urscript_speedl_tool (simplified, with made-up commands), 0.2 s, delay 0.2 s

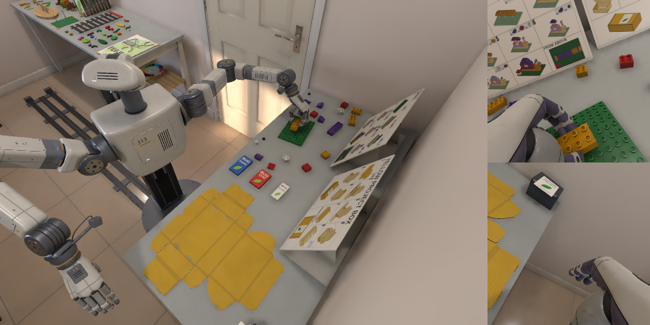R -420 799 189, 0 100 0, 66 0 -75, 96, tips 15 -12 123, 21 106 124, 4 106 125, -13 107 122, -28 104 102. L 242 875 950, -13 97 -22, -86 0 51, 25, tips 16 -26 124, 22 -66 125, 5 -66 125, -10 -41 58, -22 -40 52. Base. Camera 930, -2 78 63, 100 2 0

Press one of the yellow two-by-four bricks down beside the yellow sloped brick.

right: speedl(in_tool([0.000, 0.000, 0.000, 0.00, 0.00, 0.00]), a=5)
right: rq_move(0)
right: set_thumb([0.000, 0.000, 0.000])
right: set_index([0.000, 0.000, 0.000])
right: set_middle([0.000, 0.000, 0.000])
right: set_ring([0.000, 0.000, 0.000])
right: set_little([0.000, 0.000, 0.000])
left: speedl(in_tool([-0.021, -0.003, 0.020, 0.02, 0.00, -0.01]), a=5)
left: rq_move(227)
left: set_thumb([-0.004, 0.004, 0.005])
left: set_index([0.000, 0.000, 0.000])
left: set_middle([0.000, 0.000, 0.000])
left: set_ring([0.000, 0.000, 0.000])
left: set_little([0.000, 0.000, 0.000])
set_base([0.000, 0.000, 0.00])
